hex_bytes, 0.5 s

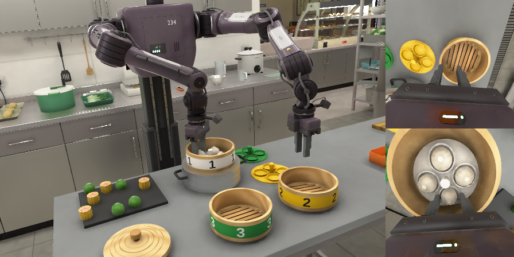R -15 480 1091, 0 100 0, -46 0 -89, 48. L 324 441 956, 0 100 0, 30 0 -96, 33. Base. Camera 584, -3 33 94, 100 8 0

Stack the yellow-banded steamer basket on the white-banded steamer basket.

8008008008008008009087996C99C980780E8C9B42800800800
